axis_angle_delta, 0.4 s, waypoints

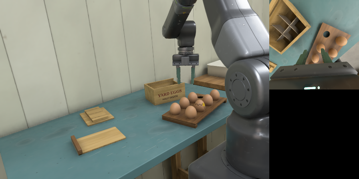R 516 -268 112, -3 10 -100, -79 -61 -4, 48. Base. Camera -143 460 405, 79 -53 -30, -59 -80 -11

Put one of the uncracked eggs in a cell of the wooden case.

position: -3.2 -1.1 -0.3; rotation: 0.36 0.47 -0.81 11.1
base: 0.0 0.0 0.0
